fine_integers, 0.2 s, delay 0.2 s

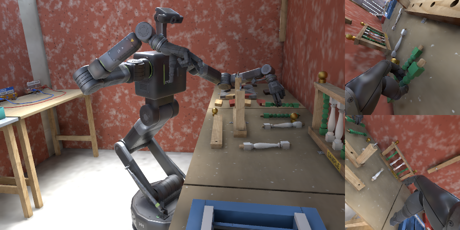R 451 -326 1136, 34 -7 -94, 73 65 21, 96, tips 15 -12 123, 23 106 124, 6 106 125, -10 40 66, -22 39 60. L 526 459 862, 30 16 -94, -49 87 0, 17, tips 15 -30 124, 24 -62 125, 6 -62 125, -10 -43 56, -22 -42 51. Base. Camera 1080 -1106 1267, -65 71 -27, 75 66 -6
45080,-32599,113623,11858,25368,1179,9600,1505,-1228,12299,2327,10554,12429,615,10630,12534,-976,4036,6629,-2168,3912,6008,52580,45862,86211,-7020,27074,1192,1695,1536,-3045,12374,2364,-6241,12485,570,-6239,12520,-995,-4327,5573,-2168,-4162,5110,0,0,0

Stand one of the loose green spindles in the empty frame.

45080,-32595,113624,11860,25374,1174,9600,1492,-1200,12307,2262,10562,12425,543,10631,12533,-975,4055,6651,-2127,3979,6082,52532,45726,86177,-7015,27078,1183,175,1640,-4842,11809,2232,-5397,12234,548,-5214,12082,-1025,-4286,5585,-2102,-4083,5179,-5,0,0
